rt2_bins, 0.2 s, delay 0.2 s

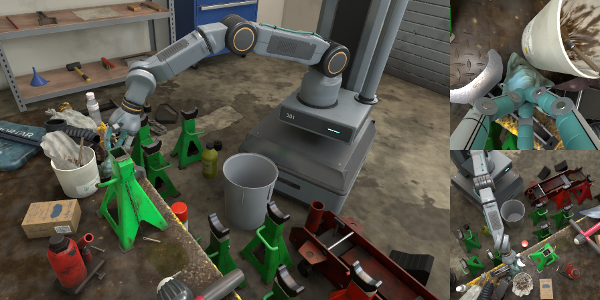R 739 -411 378, 42 -21 -88, -8 -98 19, 0, tips 0 -6 148, 7 2 149, -8 6 149. Camera 1205 296 980, -68 -43 -60, -56 83 4

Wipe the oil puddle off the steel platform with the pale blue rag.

0 122 132 145 128 128 128 252 128 128 128 128 128 128 128 128 128
